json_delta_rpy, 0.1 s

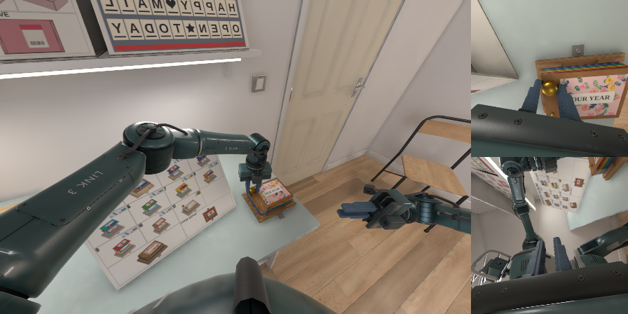R 359 -261 196, -11 99 2, 1 2 -100, 16. L 520 -35 67, -2 1 -100, 19 -98 -1, 29. Base. Head 4 39. Camera 115 6 556, 78 5 -63, 7 -100 0

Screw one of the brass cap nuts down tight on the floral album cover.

{"left": {"rotation": {"roll": 0.0, "pitch": 0.0, "yaw": 0.2}, "grip": 0.13}}
